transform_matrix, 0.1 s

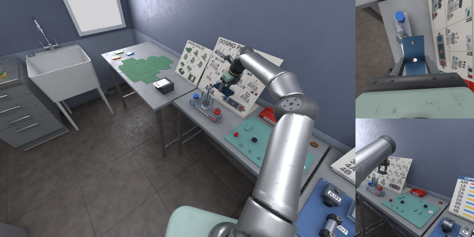R 758 76 225, 19 19 -96, 71 -71 0, 54. Base. Camera 9 169 729, 65 17 -74, 25 -97 0
matrix: 0.680 0.708 0.194 0.758 0.681 -0.707 0.194 0.076 0.274 0.000 -0.962 0.225; gripper: 0.054
base: 0.000 0.000 0.000

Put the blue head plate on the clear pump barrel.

matrix: 0.618 0.767 0.176 0.770 0.737 -0.642 0.210 0.127 0.274 0.000 -0.962 0.230; gripper: 0.048
